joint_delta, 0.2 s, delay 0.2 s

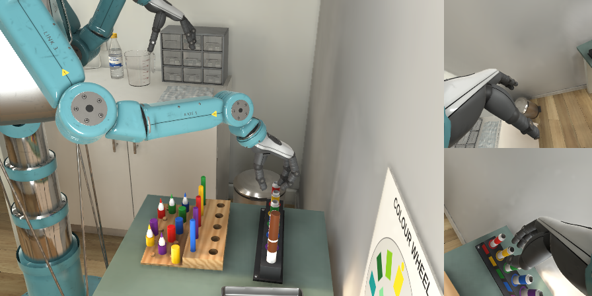R joints 21 29 -19 77 20 -53 21, 529 -353 120, 0 -1 -100, 99 -14 0, 28, tips 15 25 124, 24 68 126, 6 69 125. L joints 23 -4 -32 126 -13 -115 25, 404 71 340, 0 0 -100, -100 0 0, 96, tips 15 12 123, 21 -106 124, 4 -106 125. Torso joints 469. Base. Camera 135 -1096 630, 30 84 -45, 94 -33 2

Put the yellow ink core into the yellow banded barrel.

R356532535737448407593501t500499500i500500500m500500500
